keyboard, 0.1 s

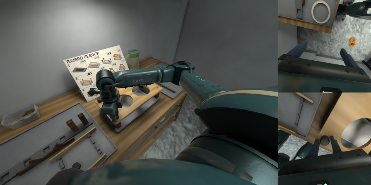R -115 412 290, 0 100 1, 5 -1 100, 37. L -462 256 -137, 0 100 1, 69 1 -72, 110. Base. Head -34 42. Camera 534, 0 67 74, 100 0 0

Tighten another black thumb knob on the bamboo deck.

R> f1 s1 q12
